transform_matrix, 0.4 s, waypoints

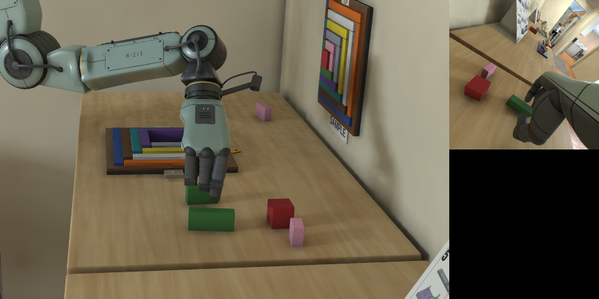R 574 111 47, 0 2 -100, 65 -76 -2, 18, tips 22 30 128, 23 82 130, 8 52 89, -13 48 80. Base. Camera 1295 -821 542, -57 75 -33, 79 61 5
matrix: 0.764 0.645 0.000 0.574 0.645 -0.764 0.020 0.111 0.013 -0.016 -1.000 0.047; gripper: 0.018; thumb: 0.022 0.030 0.128; index: 0.023 0.082 0.130; middle: 0.008 0.052 0.089; ring: -0.013 0.048 0.080
base: 0.000 0.000 0.000

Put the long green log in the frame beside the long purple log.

matrix: 0.766 0.643 0.007 0.596 0.643 -0.766 0.012 0.094 0.013 -0.005 -1.000 0.045; thumb: 0.022 0.031 0.128; index: 0.022 0.082 0.130; middle: 0.007 0.053 0.089
